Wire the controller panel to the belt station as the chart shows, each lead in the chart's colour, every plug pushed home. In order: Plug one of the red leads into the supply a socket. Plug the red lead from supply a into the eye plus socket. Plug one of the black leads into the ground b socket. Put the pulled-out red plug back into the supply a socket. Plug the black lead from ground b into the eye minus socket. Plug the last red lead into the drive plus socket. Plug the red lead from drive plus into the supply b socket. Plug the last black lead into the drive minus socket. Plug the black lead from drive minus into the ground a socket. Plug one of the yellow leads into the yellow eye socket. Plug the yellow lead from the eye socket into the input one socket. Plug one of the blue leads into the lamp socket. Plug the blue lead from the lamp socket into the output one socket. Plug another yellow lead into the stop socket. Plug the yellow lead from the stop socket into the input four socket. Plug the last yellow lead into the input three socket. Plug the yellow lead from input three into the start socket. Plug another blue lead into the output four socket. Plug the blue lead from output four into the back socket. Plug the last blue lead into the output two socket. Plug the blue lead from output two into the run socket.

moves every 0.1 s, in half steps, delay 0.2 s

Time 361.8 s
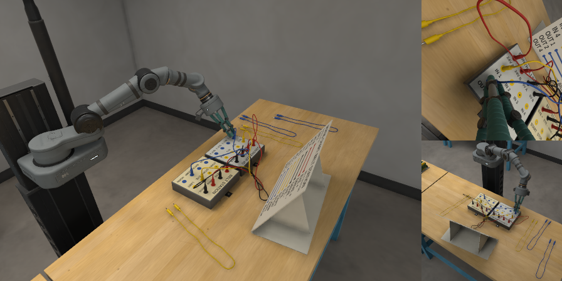C534 R515689546553581475574442467016e428613536

R500498500
R499492502
R493484503
R488470507
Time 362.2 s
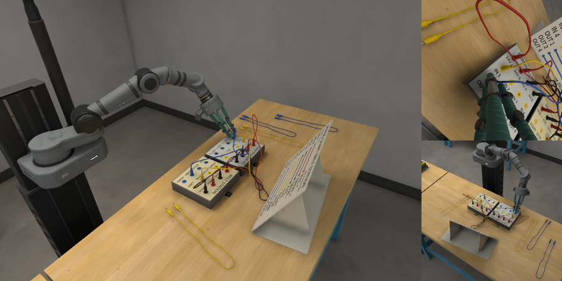C534 R515689546553581475574442467024e428612535

R483456508
R478442507501502503500
R475432502503504507500
R468420498503504509500
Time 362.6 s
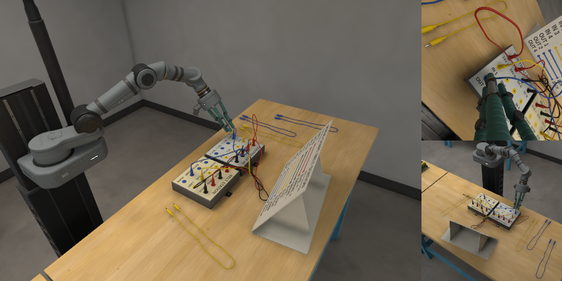C534 R512679548552581475574442467024e425606535

R462414492506506513500
R455424478507508514500
R450442460507508514500
R445466438506508516500
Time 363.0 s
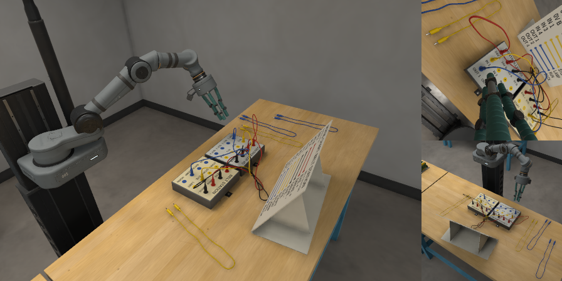C534 R505663547546586477577449462024e422599533

R440486423508508517500
R439496415508508517500
R436500411508508517500e464448441
R438500412508508517500
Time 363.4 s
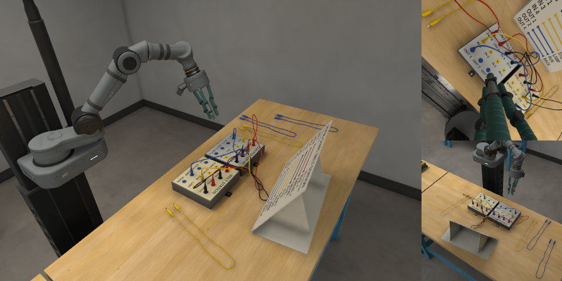C534 R493657533535591480580459455024e416586523

R437500414508508517500
R438500412508510517500
R437500409508510517500
R436500411509508515500
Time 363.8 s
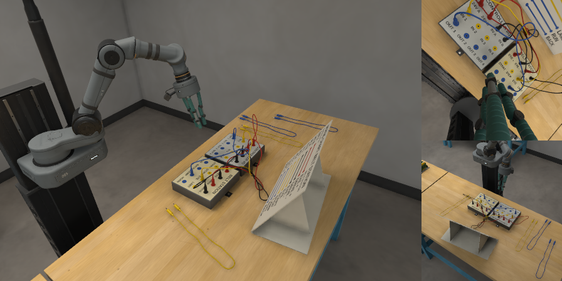C534 R477657512523596485581473448024e405574506

R438500412509508515500
R438500412509508515500
R438500412509508515500
R438500412509508515500
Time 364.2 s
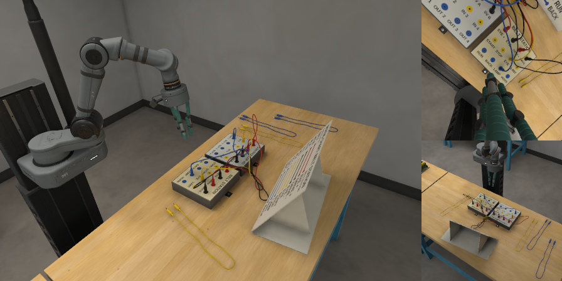C534 R464656493512599491580485442024e398569493

R438500412509508515500
R438500412509506515500
R442502412511506517500
R456510417512508515500
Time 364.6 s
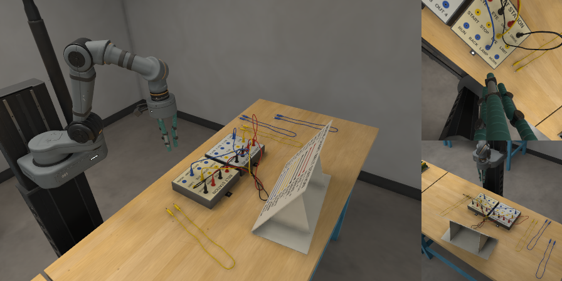C534 R450656474502600498578497437024e392567481

R476524423510508514500
R507544431510508514500
R535562439510508514500
R550572442510506514500
